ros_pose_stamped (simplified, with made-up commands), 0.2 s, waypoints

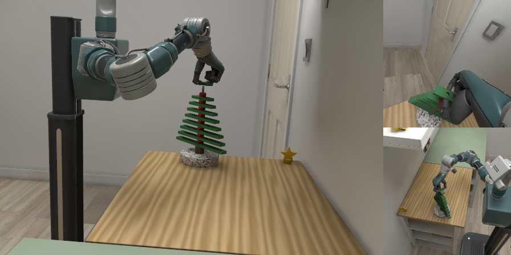R 414 -77 273, -18 19 -96, 73 68 -1, 10, tips 17 29 106, 18 64 108, 7 44 67, -10 42 60, -21 41 54. Base. Camera 439 -1417 409, -4 98 -21, 100 5 5
pose: {position: {x: 0.4141, y: -0.0770, z: 0.2732}, orientation: {x: -0.396, y: -0.908, z: -0.051, w: 0.123}}
gripper: {position: 0.0103}
thumb: {thumb_x: 0.0173, thumb_y: 0.0287, thumb_z: 0.1064}
index: {index_x: 0.0180, index_y: 0.0637, index_z: 0.1080}
middle: {middle_x: 0.0066, middle_y: 0.0442, middle_z: 0.0671}
ring: {ring_x: -0.0100, ring_y: 0.0417, ring_z: 0.0599}
little: {little_x: -0.0211, little_y: 0.0408, little_z: 0.0540}
base: {forward: 0.0000, left: 0.0000, turn_left: 0.000}

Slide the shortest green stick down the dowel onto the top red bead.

pose: {position: {x: 0.4142, y: -0.0775, z: 0.2662}, orientation: {x: -0.396, y: -0.908, z: -0.051, w: 0.124}}
gripper: {position: 0.0071}
thumb: {thumb_x: 0.0168, thumb_y: 0.0298, thumb_z: 0.1055}
index: {index_x: 0.0186, index_y: 0.0592, index_z: 0.1063}
middle: {middle_x: 0.0067, middle_y: 0.0442, middle_z: 0.0672}
ring: {ring_x: -0.0101, ring_y: 0.0417, ring_z: 0.0600}
little: {little_x: -0.0206, little_y: 0.0400, little_z: 0.0534}
base: {forward: 0.0000, left: -0.0001, turn_left: 0.000}
